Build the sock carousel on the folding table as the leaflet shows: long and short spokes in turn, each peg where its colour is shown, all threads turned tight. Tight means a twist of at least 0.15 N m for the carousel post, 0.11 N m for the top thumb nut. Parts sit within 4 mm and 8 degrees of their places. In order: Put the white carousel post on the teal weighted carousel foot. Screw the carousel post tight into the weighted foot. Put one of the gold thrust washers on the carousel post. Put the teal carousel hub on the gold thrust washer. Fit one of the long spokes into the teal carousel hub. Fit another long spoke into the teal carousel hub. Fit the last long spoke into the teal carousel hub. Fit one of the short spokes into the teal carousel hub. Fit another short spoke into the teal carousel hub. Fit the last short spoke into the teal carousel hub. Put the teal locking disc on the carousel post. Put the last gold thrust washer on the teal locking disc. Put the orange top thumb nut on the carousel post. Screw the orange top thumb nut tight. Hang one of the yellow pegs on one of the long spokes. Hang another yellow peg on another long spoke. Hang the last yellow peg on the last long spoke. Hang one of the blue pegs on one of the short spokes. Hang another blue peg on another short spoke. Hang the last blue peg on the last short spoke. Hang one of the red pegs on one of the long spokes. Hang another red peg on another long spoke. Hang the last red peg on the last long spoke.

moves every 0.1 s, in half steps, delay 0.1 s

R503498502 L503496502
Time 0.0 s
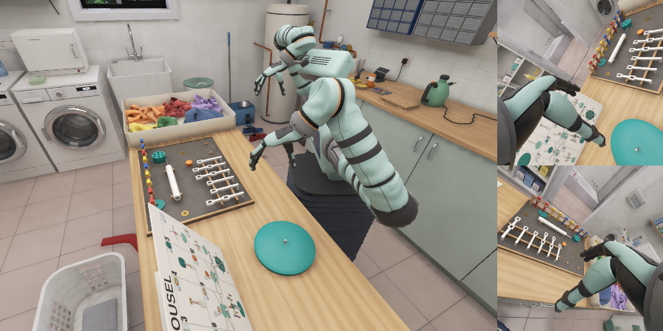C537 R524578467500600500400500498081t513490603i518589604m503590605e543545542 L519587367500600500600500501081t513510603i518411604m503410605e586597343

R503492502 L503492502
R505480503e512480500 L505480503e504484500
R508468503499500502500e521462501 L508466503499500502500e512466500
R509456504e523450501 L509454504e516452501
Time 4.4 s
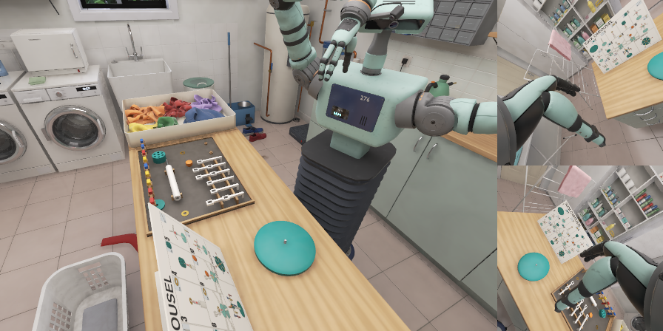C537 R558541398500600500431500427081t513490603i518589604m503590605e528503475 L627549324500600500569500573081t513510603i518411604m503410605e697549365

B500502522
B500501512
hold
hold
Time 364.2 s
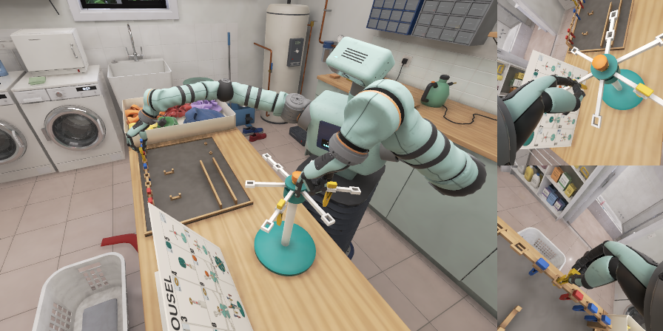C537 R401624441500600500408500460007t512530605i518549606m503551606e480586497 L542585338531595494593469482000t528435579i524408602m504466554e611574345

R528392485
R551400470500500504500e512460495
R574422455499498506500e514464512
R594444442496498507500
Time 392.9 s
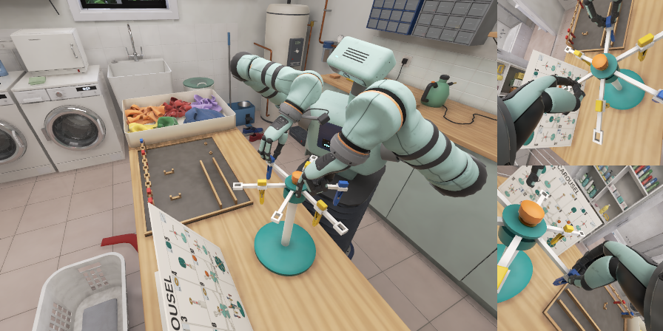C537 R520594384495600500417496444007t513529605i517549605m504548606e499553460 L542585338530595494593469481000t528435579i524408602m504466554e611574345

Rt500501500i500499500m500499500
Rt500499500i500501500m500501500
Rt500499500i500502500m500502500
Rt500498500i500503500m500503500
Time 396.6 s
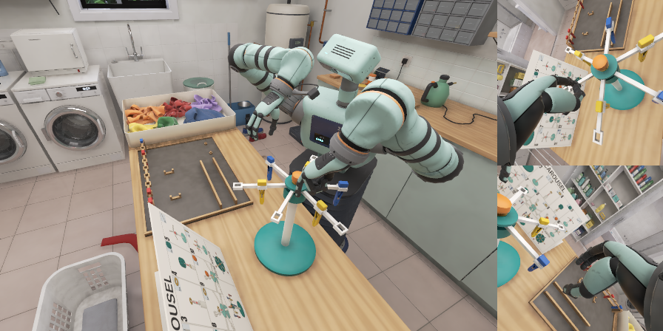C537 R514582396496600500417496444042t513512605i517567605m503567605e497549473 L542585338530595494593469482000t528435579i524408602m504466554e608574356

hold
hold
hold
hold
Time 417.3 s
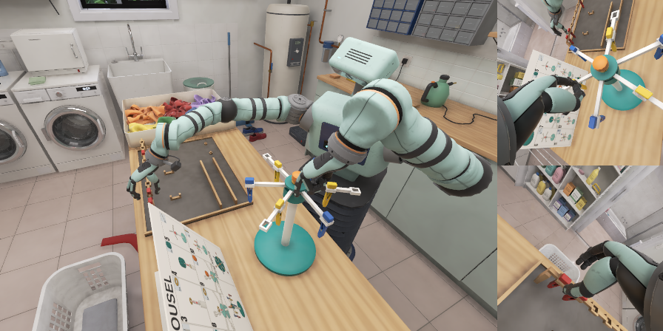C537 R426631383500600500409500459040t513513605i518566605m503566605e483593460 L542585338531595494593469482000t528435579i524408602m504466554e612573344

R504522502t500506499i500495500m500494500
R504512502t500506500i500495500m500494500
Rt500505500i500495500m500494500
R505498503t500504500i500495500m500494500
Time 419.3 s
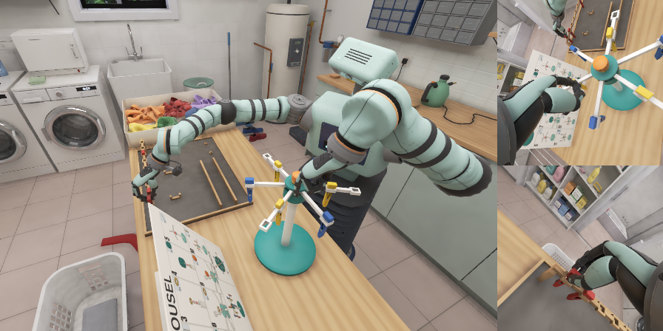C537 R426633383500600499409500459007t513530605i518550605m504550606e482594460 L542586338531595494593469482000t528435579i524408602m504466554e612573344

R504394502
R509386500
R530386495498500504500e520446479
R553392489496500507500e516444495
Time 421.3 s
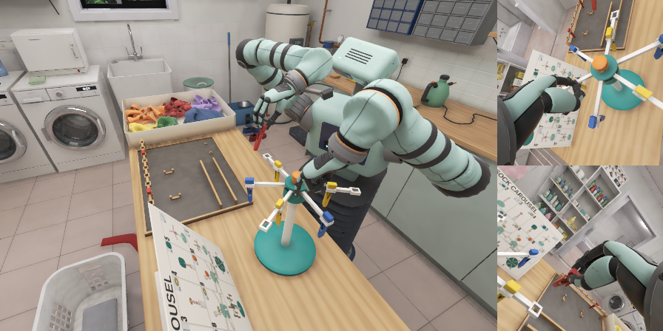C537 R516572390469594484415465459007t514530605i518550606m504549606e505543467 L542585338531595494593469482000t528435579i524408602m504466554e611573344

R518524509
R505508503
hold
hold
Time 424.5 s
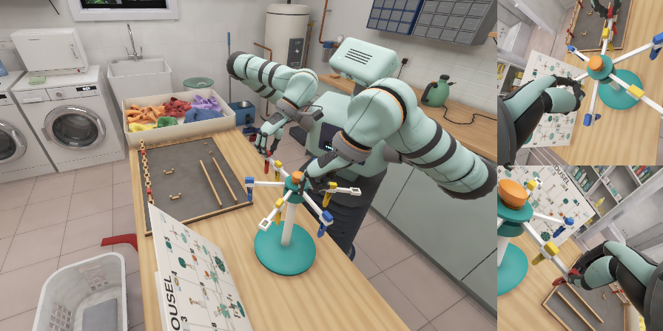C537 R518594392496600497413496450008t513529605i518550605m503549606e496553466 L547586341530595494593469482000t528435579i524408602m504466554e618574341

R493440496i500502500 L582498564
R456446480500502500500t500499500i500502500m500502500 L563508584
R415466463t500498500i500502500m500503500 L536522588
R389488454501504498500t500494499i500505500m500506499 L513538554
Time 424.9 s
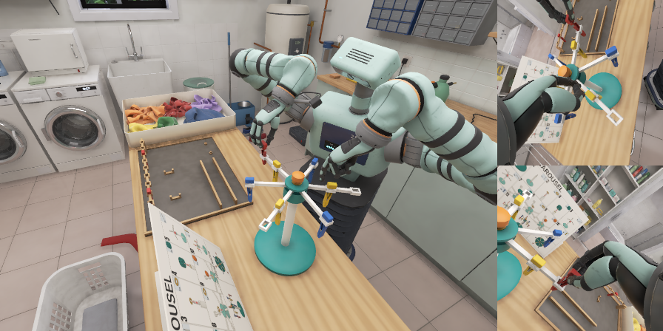C537 R512584388497600498413496451012t513527605i518552605m503552606e497552466 L560587355530595493594469483000t528435579i524408602m504466554e629573338

R378504453t500488499i500510500m500512499 L503546515
R377518464500504500500t500485499i500514500m500514499 L505530491
R382526480499504502500t499489500i500510500m500510500 L508508480
R385536504499504502500t499495500 L507496472e502516496
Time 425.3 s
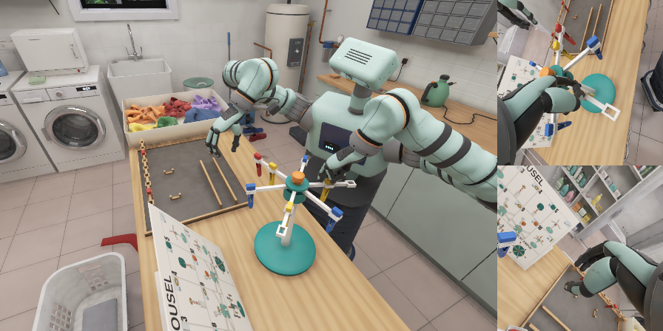C537 R482587378499600500412499453040t513513604i518565605m503566605e491564461 L561595357531595494593469482000t528435579i525408602m504466554e633577336

R387548523499504502500e466562518 L504496466
R389556533499504502500e468558522 L496498460
R391560536500504500500 L486498457
R393560537500504500500 L478498455
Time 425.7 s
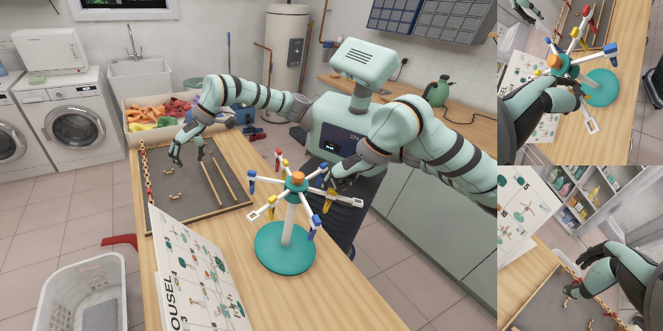C537 R458599383499600500410499456042t512512604i518567605m503567605e485575466 L560595348531595494593469482000t528435579i525408602m504466554e632580336

R395560538 L472498459
R397558539499504502500 L464498466
R398560540 L459496475
R406568535500504500500 L455496483
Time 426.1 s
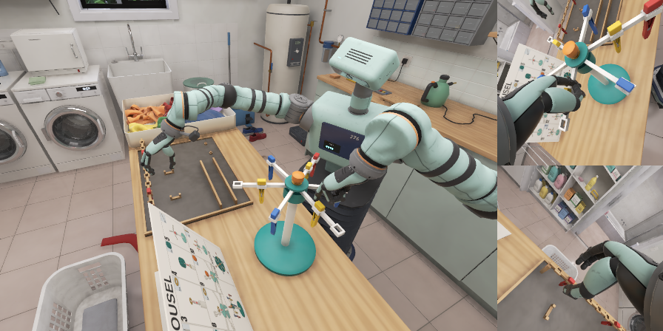C537 R437611390500600500409500458042t512512604i518567605m503567605e482582469 L554595340531595495593469482000t528435579i525408602m504466554e627580336

R420576529 L454496492
R450570519 L458498499
R478556511 L461498505
R497530505 L468496510
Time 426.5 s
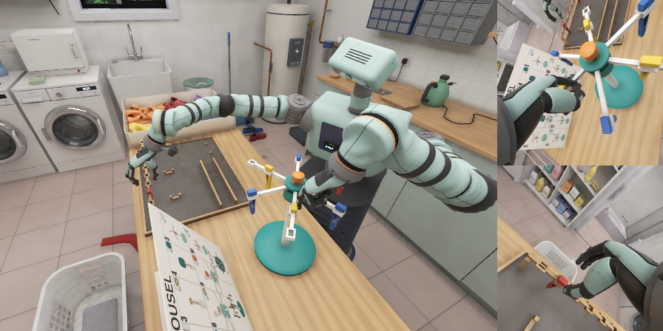C537 R422627395501600500409501459042t512512604i518567605m503567605e481591469 L543595338531595495593468482000t528435579i525408602m504466554e616580340

R504508502 L476494512
L495484504
L513472496
L521458495
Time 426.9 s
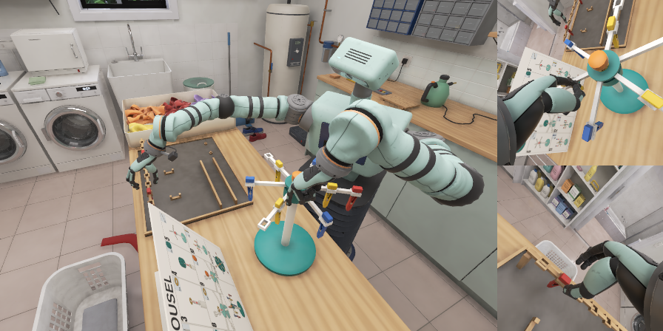C537 R421630395500600500409500459042t512512604i518567605m503567605e480593469 L540592339531595494593468482000t528435579i524408602m504466554e611577343

L518450496
L512464499
L506486501
hold
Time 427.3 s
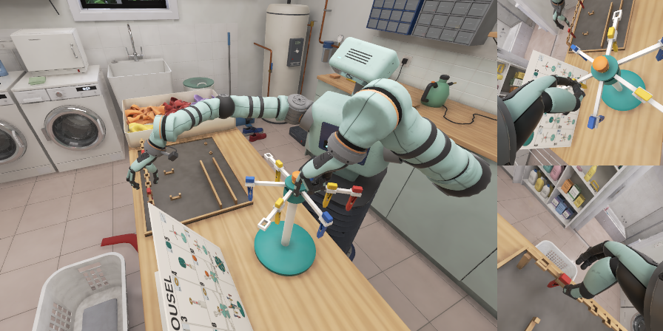C537 R421630395500600500409500459042t512512604i518567605m503567605e480593469 L542585339531595494593469482000t528435579i524408602m504466554e612573344

hold
hold
hold
R505494503
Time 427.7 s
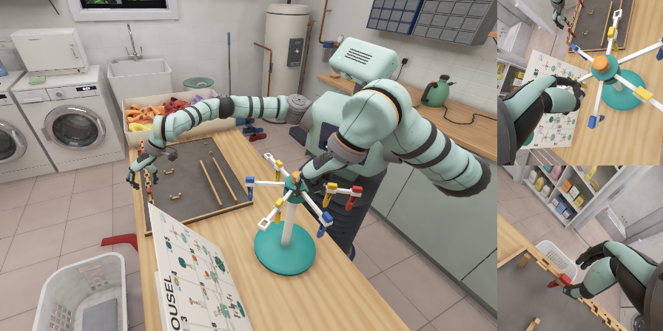C537 R421630395500600500409500459042t512512604i518567605m503567605e480593469 L542585338531595494593469482000t528435579i524408602m504466554e612573344

hold
R504494500
hold
hold
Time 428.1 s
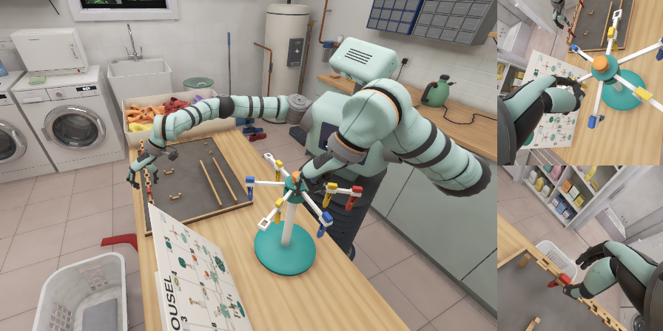C537 R421630395500600500409500459042t512512604i518567605m503567605e480593470 L542585338531595494593469482000t528435579i524408602m504466554e612573344

hold
R504514502t500505500i500495500m500495500
R504530502
R504530502500502500500t500505500i500495500m500495500
R504522502t500504500i500495500m500495500
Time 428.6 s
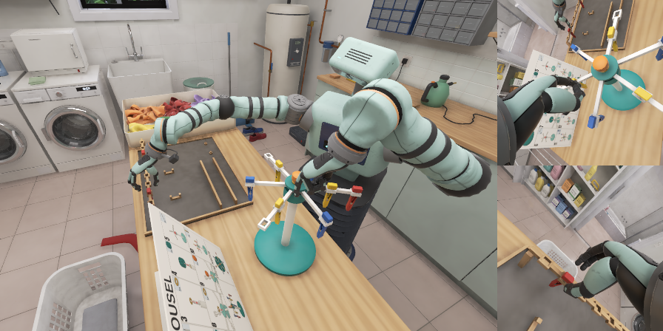C537 R421633395500600500409500459036t513515604i518563605m503563605e480594470 L542585338531595494593469482000t528435579i524408602m504466554e612573344

R504512502t500504500i500495500m500495500
R504504500t500504500i500495500m500495500
Rt500504500i500495500m500495500
Rt500504500i500495500m500495500
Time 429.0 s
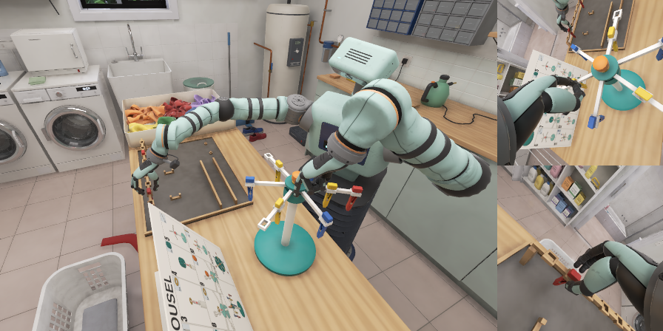C537 R421637395500600500408500460025t513520604i518558605m503558605e480596470 L542585338531595494593469482000t528435579i524408602m504466554e612573344

Rt500504500i500495500m500495500
Rt500504500i500494500m500495500
Rt500504500i500494500m500495500
Rt500505500i500494500m500495500
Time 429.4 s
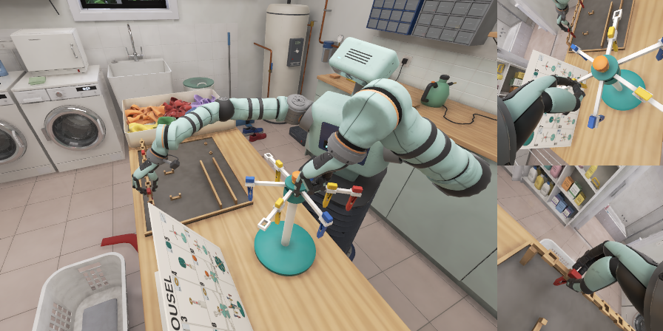C537 R421637395500600500408500460014t513525605i518550606m503551605e480596470 L542585338531595494593469482000t528435579i524408602m504466554e612573344

Rt500505500i500498500m500494500
Rt500501500i500498499m500499499
Rt500504498i499495498m500498498
Rt501508497i499492497m501497497
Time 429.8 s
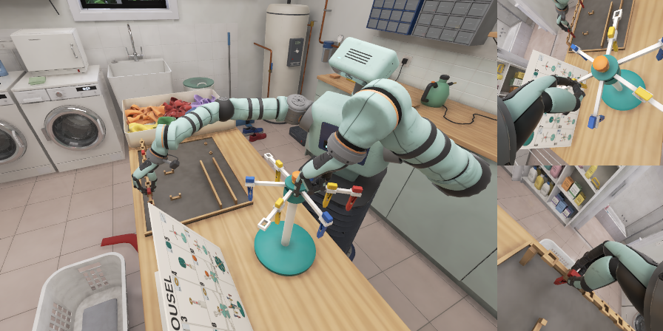C537 R421637395500600500408500460009t513527605i518549606m503549606e480596470 L542585338531595494593469482000t528435579i524408602m504466554e612573344

Rt501511496i499491497m501496498
hold
R504492502t501510497
R504476502
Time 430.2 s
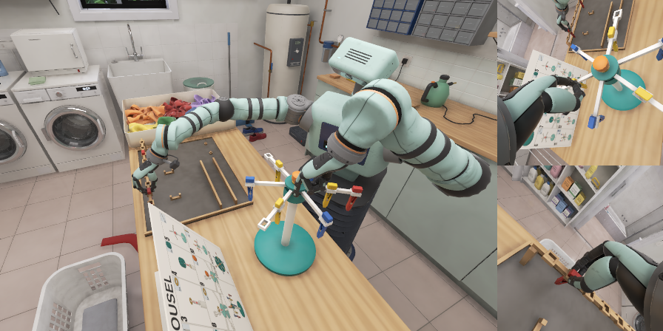C537 R421637395500600500408500460008t513528604i518548606m504549605e480596470 L541585338531595494593469482000t528435579i524408602m504466554e612573344

R505452503
R505426503
R504406500e509458478
R504392500
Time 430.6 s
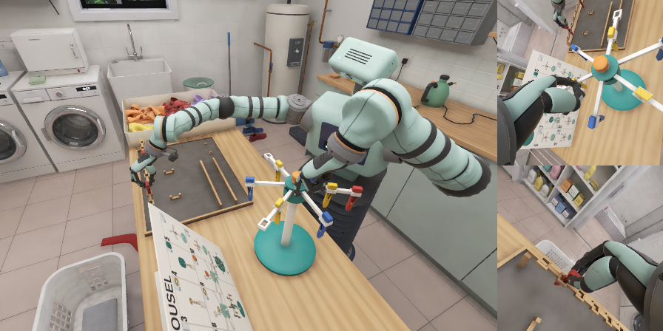C537 R421628395500600500408500460008t513528604i518548606m504548605e480592469 L542585338531595494593469482000t528435579i524408602m504466554e612573344

R509382500
R534384491498500504500
R564396481498500508500
R588412473496500512500
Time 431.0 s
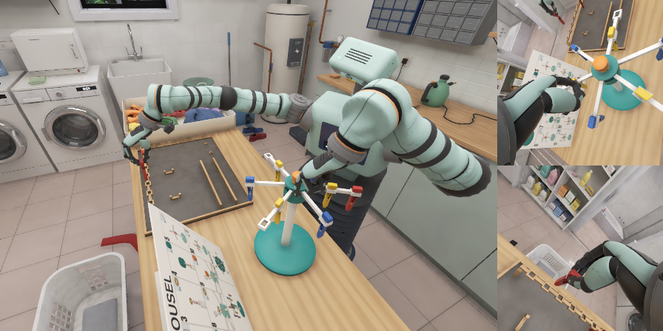C537 R426601393498600499408498460008t513528604i518548606m504548605e483579466 L542586338531595494593469482000t528435579i524408602m504466554e612573344

R607428467495500511500
R613436464495500511500e514460494
R614440462496500512500
R615442465496500512500
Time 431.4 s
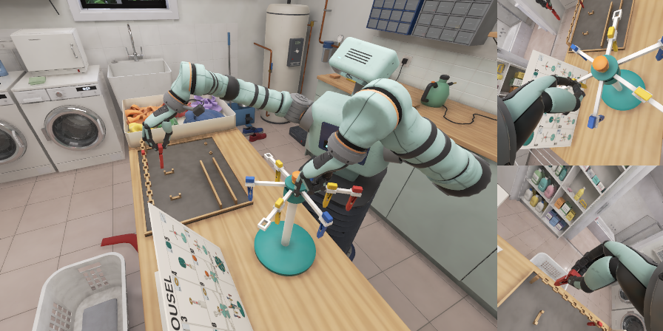C537 R448586386489599495409488460008t513528604i518548606m504548605e486570467 L542585338531595494593469482000t528435579i524408602m504466554e612573344

R617442465495498511500
R621448474495498511500
R626456486496500512500
R629468503497500510500
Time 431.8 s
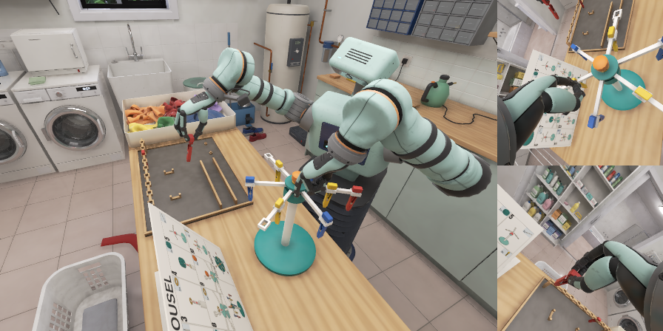C537 R473574380480597491411478460008t513528604i518548606m504548605e492561463 L542586338531595494593469482000t528435579i524408602m504466554e612573344

R630480517495500509500
R628490530496500507500
R626498540497500505500
R624502543497500505500
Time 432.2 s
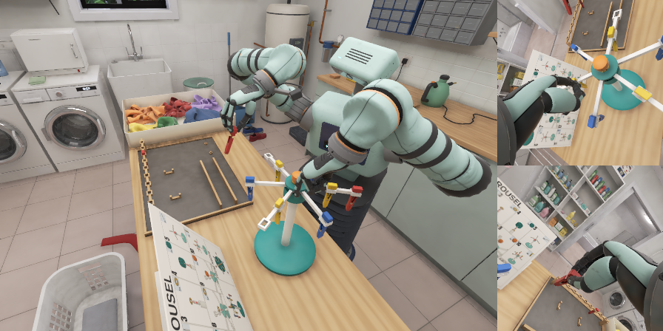C537 R498571384473595487413470461008t513528604i518548606m504548605e498552465 L542585338531595494593469482000t528435579i524408602m504466554e612573344

R614506541500500504500
R584522530501500503500
R548534516
R520524508
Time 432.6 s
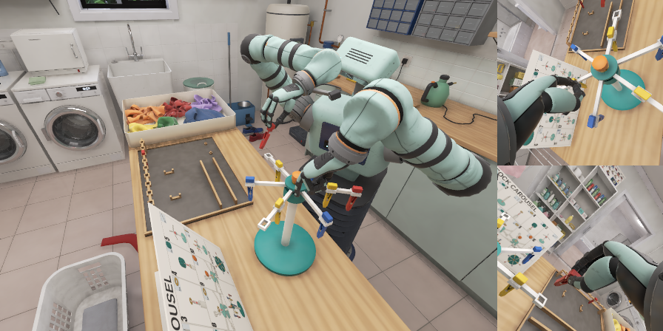C537 R522574393468594485415465462008t513528604i518548606m504548605e509540467 L542585338531595494593469482000t528435579i524408602m504466554e611573344

R504508505
hold
hold
hold
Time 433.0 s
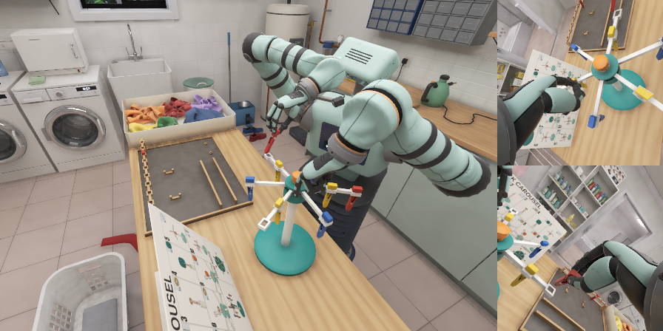C537 R523577393469594486414466462008t513528604i518548606m504548605e509539467 L542586338531595494593469482000t528435579i524408602m504466554e611573344

hold
R502498501
hold
hold
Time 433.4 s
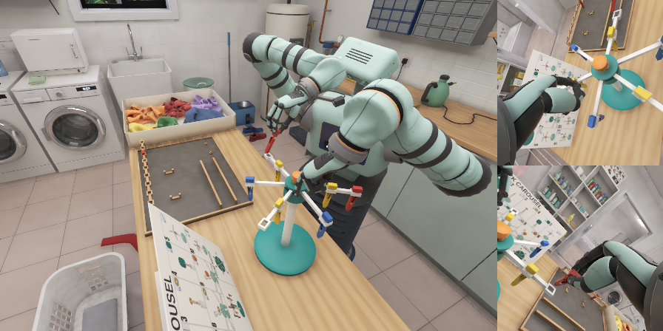C537 R523577393469594486414466462008t513528604i518548606m504548605e509539466 L542585338531595494593469482000t528435579i524408602m504466554e611573344

R501498503
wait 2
R503504504499498497500
R504512506496498495500
R507510508
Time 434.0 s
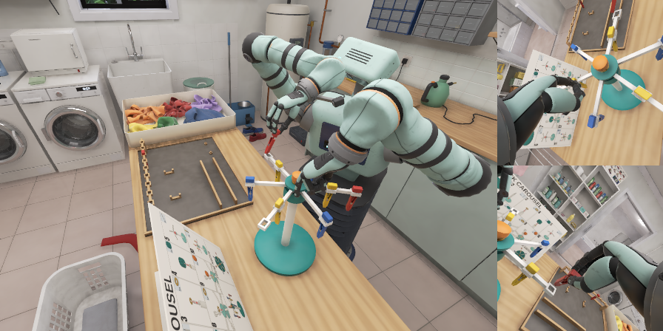C537 R523578393470594485414467461008t513528604i518548606m504548605e508540467 L542585338531595494593469482000t528435579i524408602m504466554e612573344

R512506508499500497500
R507502504505500491500
R496498500509500482500e480520494
R485500494511500474500
